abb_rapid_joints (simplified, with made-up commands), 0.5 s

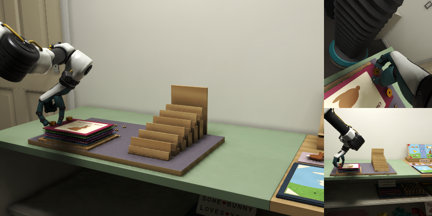R joints -5 47 100 83 -94 -93, 293 -358 80, 0 0 -100, -21 98 0, 31, tips 15 24 125, 24 70 125, 6 70 125, -10 40 66, -21 39 59. Torso joints 432. Base. Camera -793 -989 400, 95 21 -23, 21 -98 -1
MoveAbsJ [-5.3,46.7,100.3,83.2,-94.1,-93.1], v10, fine, tool0;
g_MoveTo 30.8;
Set_thumb [15.1,23.8,124.8];
Set_index [23.5,69.6,125.1];
Set_middle [5.9,69.6,125.4];
Set_ring [-9.9,40.3,66.2];
Set_little [-21.4,39.1,59.3];
Set_torso [432.3];
Set_base [0.0,0.0,0.0];

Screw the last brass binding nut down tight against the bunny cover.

MoveAbsJ [-6.8,47.9,100.9,84.3,-90.8,-90.6], v20, fine, tool0;
g_MoveTo 19.3;
Set_thumb [15.1,30.8,124.8];
Set_index [23.5,64.2,125.1];
Set_middle [5.9,63.0,125.4];
Set_ring [-9.9,40.6,65.7];
Set_little [-21.0,39.2,58.6];
Set_base [-0.1,-0.1,0.0];
